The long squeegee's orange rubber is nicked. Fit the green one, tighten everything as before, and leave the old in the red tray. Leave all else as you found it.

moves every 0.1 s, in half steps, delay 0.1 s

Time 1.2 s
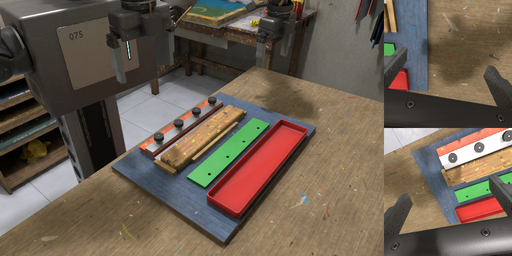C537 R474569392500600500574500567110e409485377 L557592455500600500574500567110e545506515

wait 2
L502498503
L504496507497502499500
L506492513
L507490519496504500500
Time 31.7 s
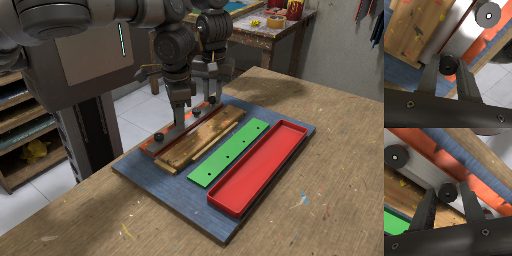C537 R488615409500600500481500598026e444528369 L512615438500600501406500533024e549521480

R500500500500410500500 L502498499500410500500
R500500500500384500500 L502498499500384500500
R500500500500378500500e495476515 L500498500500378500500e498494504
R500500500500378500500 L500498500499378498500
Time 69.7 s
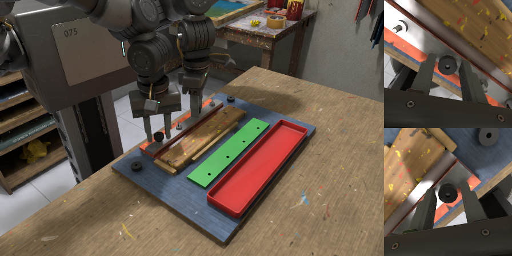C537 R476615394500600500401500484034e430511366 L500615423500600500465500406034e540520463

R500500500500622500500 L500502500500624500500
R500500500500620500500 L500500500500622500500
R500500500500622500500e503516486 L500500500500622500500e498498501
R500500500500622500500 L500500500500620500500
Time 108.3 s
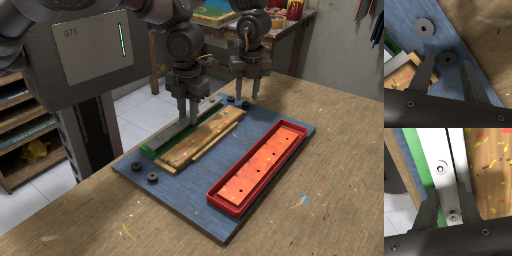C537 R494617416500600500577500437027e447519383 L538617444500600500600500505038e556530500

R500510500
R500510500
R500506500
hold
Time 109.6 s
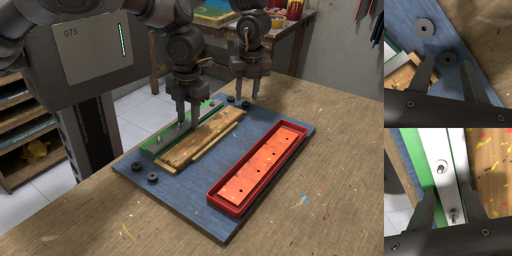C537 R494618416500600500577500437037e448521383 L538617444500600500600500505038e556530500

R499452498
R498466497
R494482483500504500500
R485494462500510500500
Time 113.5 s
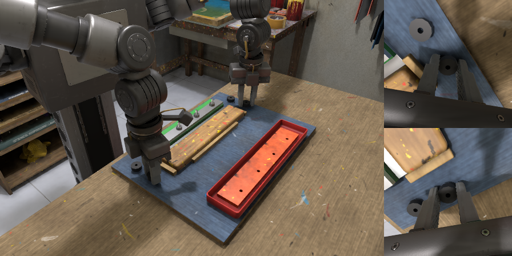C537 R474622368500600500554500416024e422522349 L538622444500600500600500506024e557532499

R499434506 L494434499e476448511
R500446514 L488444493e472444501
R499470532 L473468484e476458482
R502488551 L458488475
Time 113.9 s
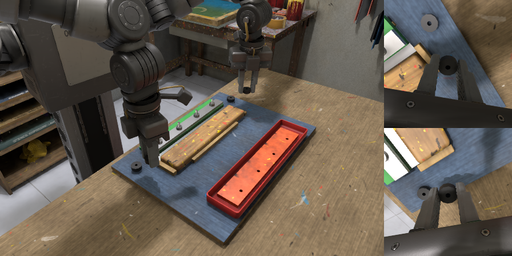C537 R474610369500600500554499416024e418515352 L537610444500600500600500506024e553523501

R502498570 L439498463
R502500582e528488532 L422500452
R500500578 L408500445
R499500565 L404500443
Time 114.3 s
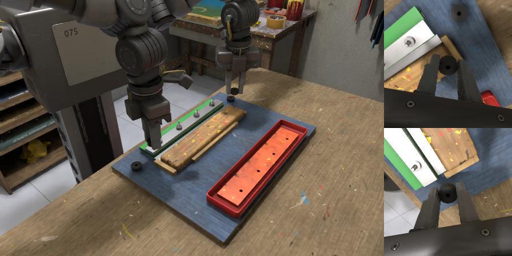C537 R475608383500600499554499416024e423512358 L525608436500600500600500506024e550519490

R499500543 L411500446
R499500524 L418500450
R500500512 L437500462
L455500474
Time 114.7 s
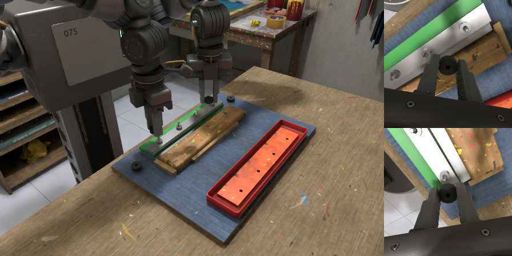C537 R475608393500600499554499416024e426512362 L506608425500600500600500506024e542516471

L475500487
L490498495
hold
hold
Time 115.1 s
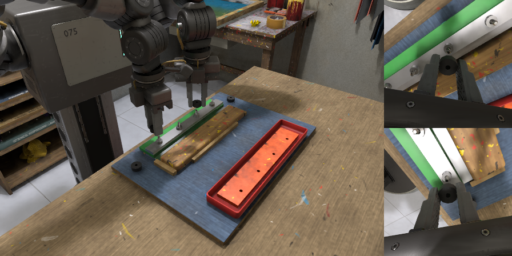C537 R475608393500600500554500416024e427512362 L500608421500600500600500506024e539516465

L500500500
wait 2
R500502500 L501502502
R501506502 L500506504
R505508504 L499508506
R505508504 L499510506
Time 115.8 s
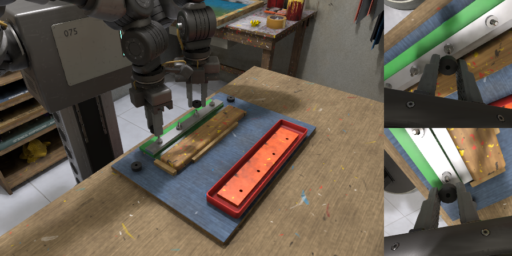C537 R475609393500600500554500416024e427512362 L500609422500600500600500506024e539516465

R505508504 L500510507
R505510504 L500510507
R504510502 L499508506
R501510502 L499508503
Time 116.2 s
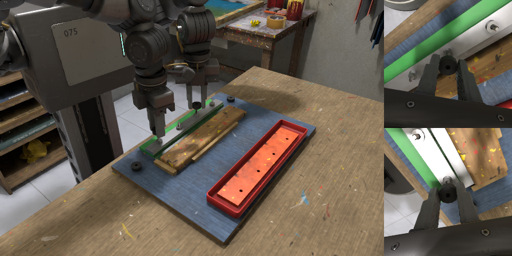C537 R476611394500600500554500416024e429513362 L500611423500600500600500506024e540517465

R500508500 L498508501
R500508500 L500508500
R500508500 L500508500
R500508500 L500510500
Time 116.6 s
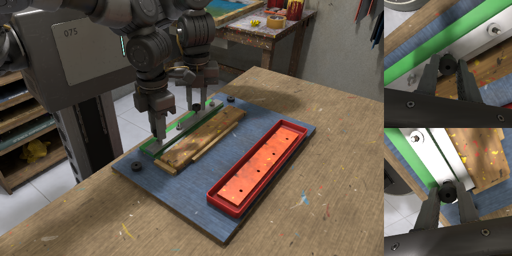C537 R476613394500600500554500416024e430515362 L500612423500600500600500506024e540519464

R500508500 L498510501
R500508500 L500508500
R498508501 L500506500
hold
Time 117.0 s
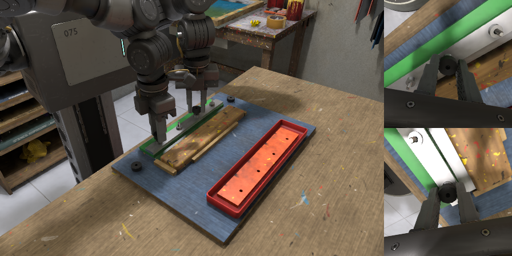C537 R476614394500600500554500416024e431516362 L500614423500600500600500506024e541520463

hold
R500502500500550500500 L500502500500550500500
R500502500500598500500 L500502500499598498500e496498498
R500502500500620500500e501514490 L500502500500620500500
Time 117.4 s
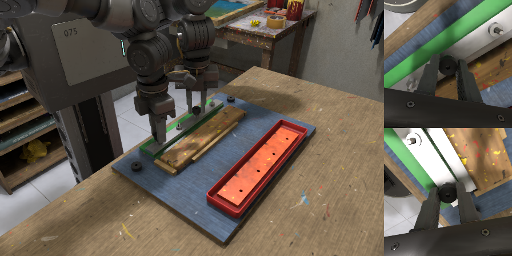C537 R476615394500600500543500410024e431517361 L500615423500600500600500493024e541520463

R500502500500622500500 L500502500500622500500
R500502500500624500500 L500502500499622498500
R500502500500624500500 L500502500500624500500e498498497
R500502500500622500500 L500502500500622500500
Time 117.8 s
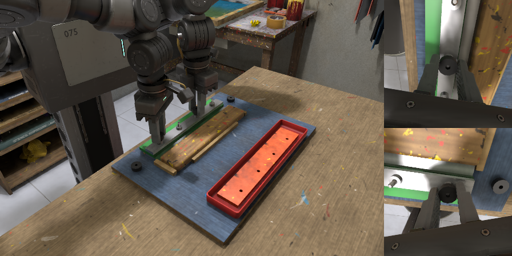C537 R476615394500600500459500409024e431520359 L500615423500600500559500420024e541520463

R500502500500622500500e502512492 L498502501500622500500
R500502500500622500500 L498502501500622500500
R500502500500624500500 L498502501500624500500e498496501
R500502500500624500500 L498502501500622500500
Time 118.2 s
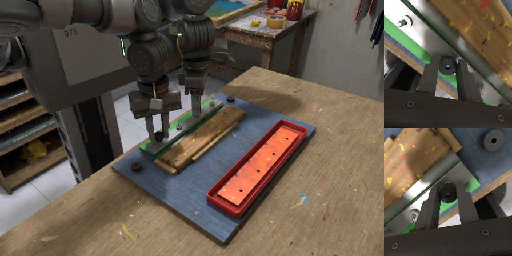C537 R476615394500600500404500473024e432523357 L500615423500600500476500403024e540520463

R500502500500624500500e504518491 L498502501500622500500
R500502500500624500500e498496501 L498502501500622500500
R500502500500624500500e497492502 L498502501500622500500
R500500500500622500500 L499502503501622502500
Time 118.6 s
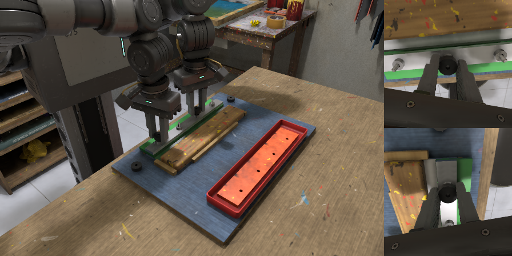C537 R476615394500600500418500557023e432525356 L500615423500600500410500457024e540519463

R500500500500614500511 L499502503500614500510e498496501
R500500500500578500500 L499502503500578500500
R500500500500530500500 L501502502500530500500
R500500500500464500500 L501502502501464502500
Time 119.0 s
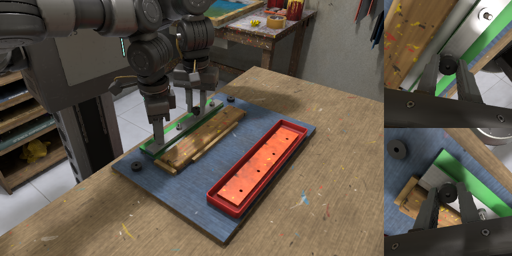C537 R476615394500600500480500598033e432527355 L500615423500600500405500531027e539519463

R500500500500410500500e497484507 L500498500500410500500
R500500500500384500500 L500498500500382500500
R498500501500380500500 L500500500500378500500e500498500
R498500501500378500500 L500500500500378500500
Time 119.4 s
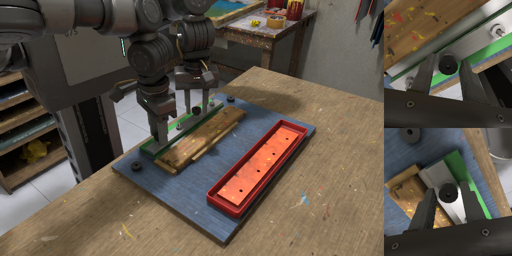C537 R476615394500600500436500577034e432525356 L500615423500600500402500482034e540519463

R500500500500378500500e495480510 L500500500500380500500
R500500500500378500500 L498500501500378500500
R500500500500378500500 L500500500500378500500e499500498
R500500500500378500500 L500500500500378500500
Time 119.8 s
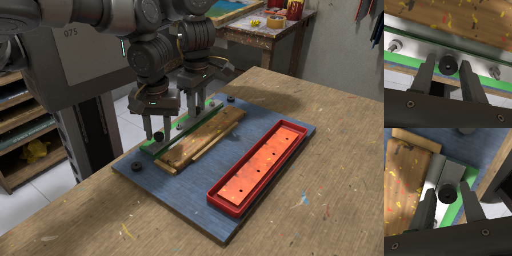C537 R476615394500600500400500499034e432521359 L500615423500600500451500413034e540520463

R500500500500378500500 L500500500500378500500
R499500498500378500500e496482512 L500500500500378500500e500500500
R500498500502378499500 L500500500500378500500
R500498500500378500500 L498500501500378500500
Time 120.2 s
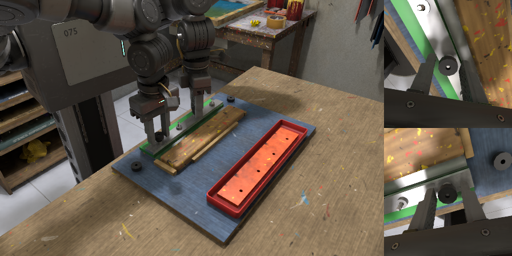C537 R476615394500600500436499423034e431518361 L500615423500600499536500407034e540520463

R500500500500378500500e497482514 L498500501501378502500e500500500
R500500500500378500500 L500500500501378502500
R498500501500384500466 L500498500500384500466
R500500500500420500500 L500500500500420500500
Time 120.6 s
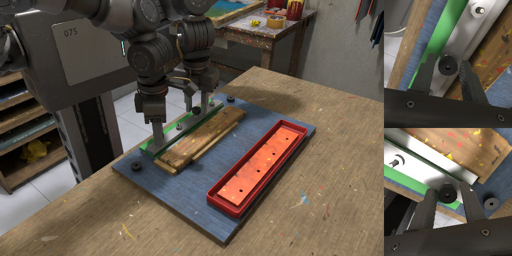C537 R476615394500600500519500402034e431514363 L500615423500600500595500468034e540520463

R500500500500470500500 L499500498500470500500
R500500500500538500500e499502498 L500500500500536500500e497496502
R500500500500590500500 L500500500500590500500
R500500500500616500500 L500500500500616500500
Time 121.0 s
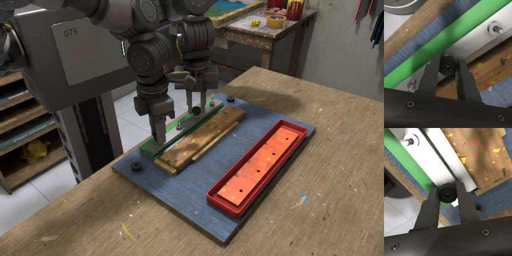C537 R476615394500600499542500409024e430514364 L500615423500600500600500492023e540520463

R500500500500622500500e501514487 L500500500500622500500e500496500
R500500500500622500500 L500500500500622500500
R500500500500620500500 L500500500500622500500
R500500500500622500500 L500500500500622500500e498498501
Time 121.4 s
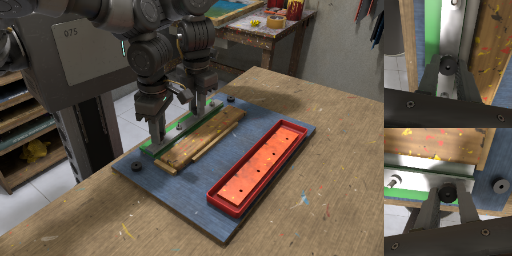C537 R476615394500600500459500409024e431517361 L500615423500600500559500419023e540520463

R500500500500622500500e501514490 L498500501500622500500
R500500500500622500500 L498500501500622500500
R499500498500622500500 L498500501500622500500
R499500498500624500500e502514489 L498500501500624500500e500498500
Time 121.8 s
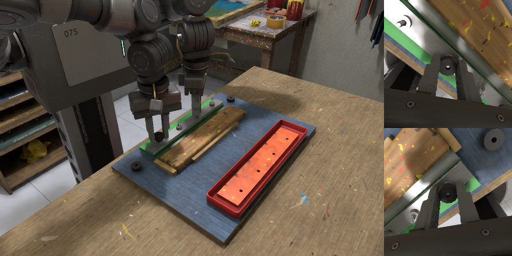C537 R476615394500600500404500473024e431520359 L500615423500600500476500403023e540520463

R499500498500622500500 L498500501500622500500
R499500498500622500500 L498500501500622500500e498496501
R499500498500622500500 L501500502500622500500
R499500498498620501500 L501500502500620500500
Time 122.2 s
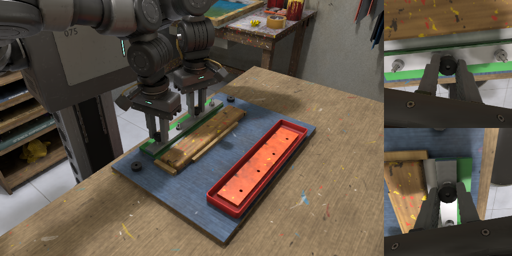C537 R476615394500600501419500558024e432524357 L500615423500600500409500458023e540519463

R499500498498614501510e503512493 L501500502500614500511e498496501
R499500498500580500500 L501500502500580500500
R497500499500530500500 L501500502500530500500
R498500501500464500500 L501500502500464500500
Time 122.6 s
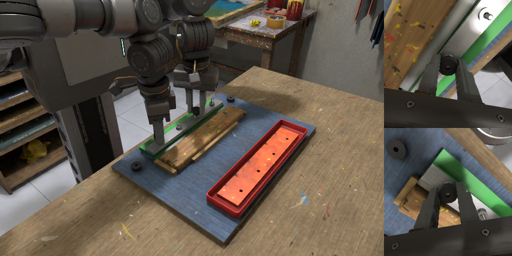C537 R476615394500600500480500598028e432527355 L500615423500600500405500531025e539519463

R501500502500410500500 L500498500500410500500
R501500502500382500500e499480513 L500498500500382500500e500500500
R500498500500378500500 L499500498500378500500
R498498501500378500500 L500500500500378500500
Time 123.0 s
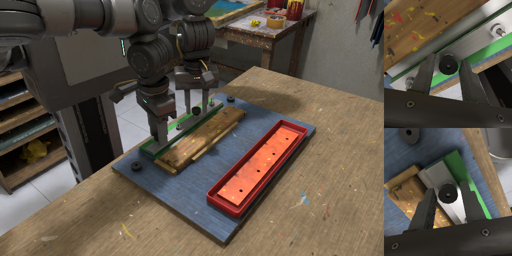C537 R476615394500600500436499577034e432525356 L500615423500600500402500482034e540519463

R500500500500378500500 L500500500500378500500e500500500
R500500500500380500500 L500500500500378500500
R500500500499378498500e496480512 L500500500500378500500
R500500500499378498500 L498500501500380500500
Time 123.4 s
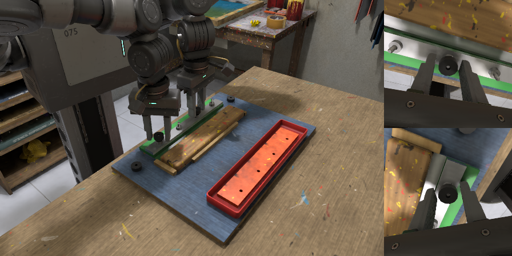C537 R476615394499600500400499499034e432522358 L500615423500600500452500412034e540520463

R500500500500378500500 L498500501500378500500e500500500
R500500500500380500500 L500500500500378500500
R500498500500378500500e496480512 L500500500500378500500e500498500
R499498498500378500500 L500500500500378500500
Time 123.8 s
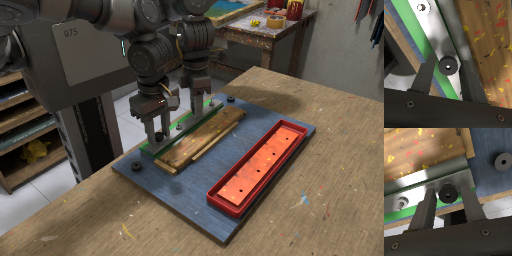C537 R476615394500600500436500423034e431518360 L500615423500600500536500407034e540520463

R500498500500378500500 L500500500500380500500
R498500501500380500500e497484514 L500500500500380500500e500500500
R500502500500386500466 L500500500500386500466
R500500500500420500500 L500498500500420500500
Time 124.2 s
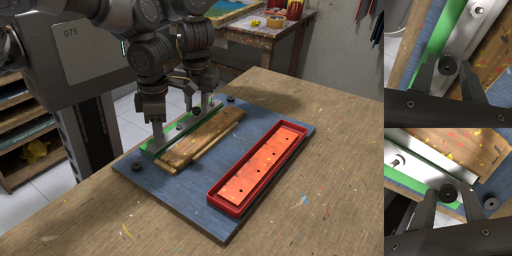C537 R476615394500600500519500402034e431515363 L500615423500600500595500468034e540520462

R500500500500462500500 L497498499498462501500
R500500500500488500500 L499500498498488501500
hold
hold
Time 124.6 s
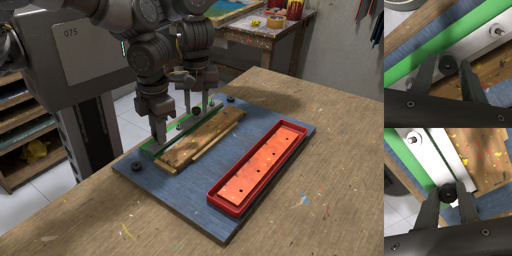C537 R476615394500600500554500416024e430513364 L500615423500600499600500505034e541521463

hold
hold
hold
hold
R500500500500550500500 L501500502500548500500e496494500
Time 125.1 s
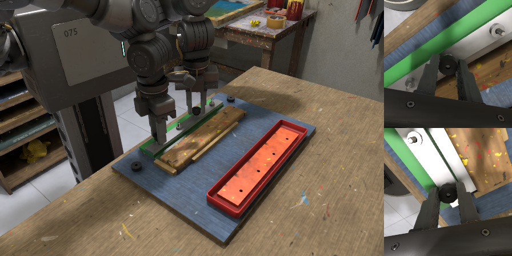C537 R476615394500600500554500416024e430514364 L500615423500600499600500505024e541521463

R500500500500598500500 L501500502502598499500
R500500500500620500500e501512487 L501500502502620499500
R500500500500620500500 L501500502500620500500
R500500500500622500500 L501500502500622500500
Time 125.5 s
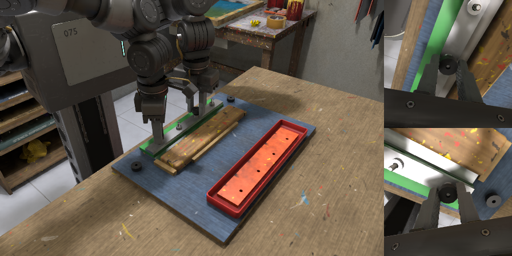C537 R476615394500600500490500400024e431515363 L500615423500600499582500443024e540520463

R499500498500622500500e500514488 L500500500500622500500e496496500
R499500498500620500500 L500500500500620500500
R500500500500622500500 L500500500500622500500
R500500500500622500500 L500500500500622500500
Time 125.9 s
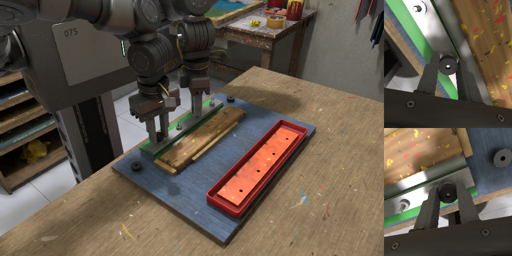C537 R476615394500600500418500443024e431519360 L500615423499600500509500400024e540520463

R500500500500624500500e501514490 L500500500499624498500e497494499
R500500500500622500500 L500500500500622500500
R500500500500620500500 L500500500500620500500
R500500500500622500500e501514490 L500500500500622500500e498496501
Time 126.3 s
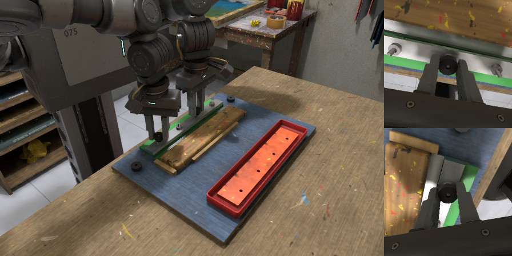C537 R476615394500600500404500528024e432522358 L500615423500600500429500430024e540520463

R500500500500624500500 L500500500500624500500
R500500500500620500500 L500500500500622500500
R500500500500612500510 L500500500500614500510e498496501
R500500500500578500500 L500500500500578500500
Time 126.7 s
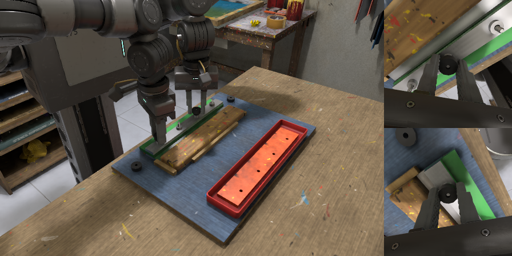C537 R476615394500600500460500591024e432526356 L500615423500600501401500510024e540520463

R500500500500532500500 L500500500500530500500
R500500500500464500500e499488506 L500500500500464500500
R500500500500410500500 L500500500500410500500
R500500500500382500500 L500498500500382500500
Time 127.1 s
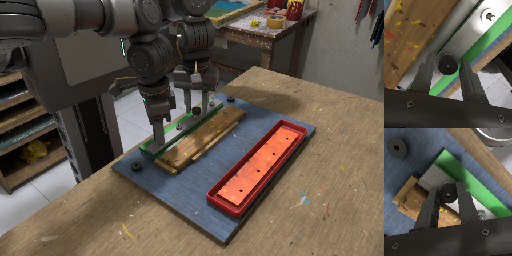C537 R476615394500600500464500593025e432527355 L500615423500600501401500515034e539519462

R499500498500378500500 L500500500500376500500e501500502
R498500501500380500500 L500500500500380500500
R498498501500380500500e496480512 L500500500499380498500
R500498500500378500500 L500500500500378500500
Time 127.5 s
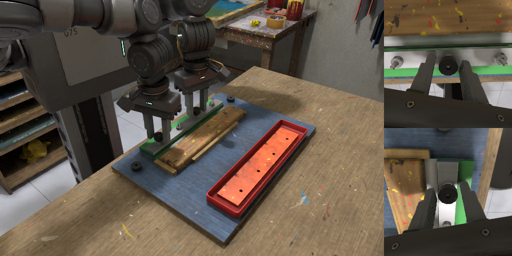C537 R476615394500600500405500533034e432524357 L500615423500600500425500434034e540520463

R500500500500376500500 L500500500500376500500e500498500
R500500500500376500500 L500500500500378500500
R500500500500378500500e496480512 L500500500500378500500
R500500500500380500500 L498500501500378500500
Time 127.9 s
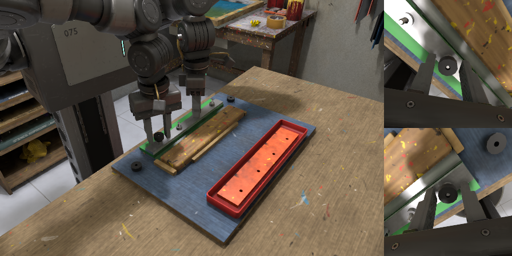C537 R476615394499600500415499447034e432520359 L500615423500600500504500400034e540520463

R500498500502378499500 L500498500500378500500e499500498
R500500500502378499500 L500500500500378500500
R499500498500380500500 L499500498500380500500e499498498
R498500501500378500500 L498500501501380502500
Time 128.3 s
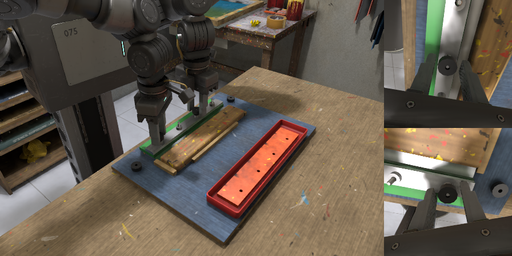C537 R476615394500600500486500401034e431517361 L500615423500600500580500440034e541520463

R499498503500386500466e495480515 L500498500500386500465
R500498500500420500500 L500500500500420500500
R500500500500470500500 L500500500500470500500
R500500500500536500500 L500500500500536500500
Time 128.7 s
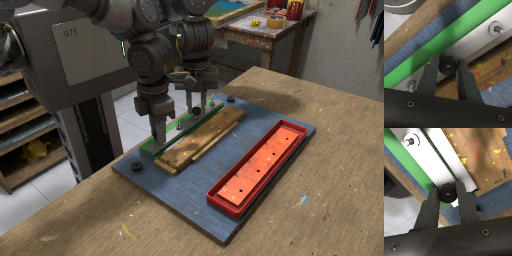C537 R476615394500600500551500414024e431513364 L500615423500600500600500502024e540521462

R500500500500590500500 L500500500500590500500e498494501
R500500500500618500500 L500500500500616500500
R500500500500622500500e501514487 L500500500500622500500
R500500500500622500500 L500500500500622500500
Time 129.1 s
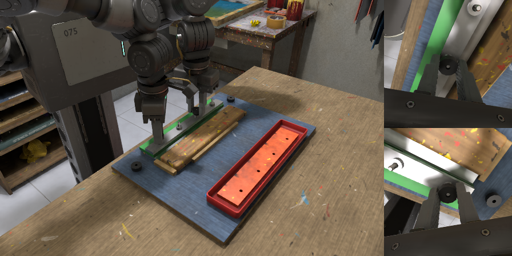C537 R476615394500600500490500400024e431516362 L500615423500600500582500443024e540520463

R499500498499622498500 L500500500500622500500e498496501
R499500498499622498500 L500500500500622500500
R499500498500622500500e501514490 L500500500500622500500
R499500498500622500500 L500500500500622500500
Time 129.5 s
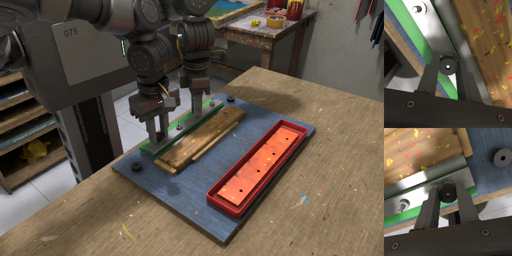C537 R476615394500600500417500444024e431519360 L500615423500600500508500400024e540520463

R499500498500622500500 L500500500500622500500e497496499
R499500498500622500500 L500500500500622500500
R499500498500622500500 L500500500500622500500
R499500498500622500500e502514492 L500500500500622500500e498498501
